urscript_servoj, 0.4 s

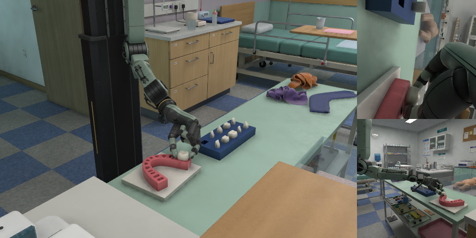R joints 27 -13 98 36 -24 -105, 543 -205 63, 50 -67 -55, 82 57 6, 18, tips 19 31 149, 20 81 150, 8 54 76, -13 52 67. Torso joints 755. Camera 1185 -882 605, -64 65 -41, 71 70 0
servoj([0.4791, -0.2207, 1.7110, 0.6265, -0.4246, -1.8384])
rq_move(216)
set_thumb([0.019, 0.031, 0.149])
set_index([0.020, 0.081, 0.150])
set_middle([0.008, 0.054, 0.076])
set_ring([-0.013, 0.052, 0.067])
set_torso([0.755])

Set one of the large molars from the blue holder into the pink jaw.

servoj([0.4793, -0.2200, 1.7078, 0.6304, -0.4232, -1.8421])
rq_move(214)
set_thumb([0.020, 0.029, 0.149])
set_index([0.020, 0.082, 0.150])
set_middle([0.008, 0.053, 0.076])
set_ring([-0.013, 0.051, 0.068])
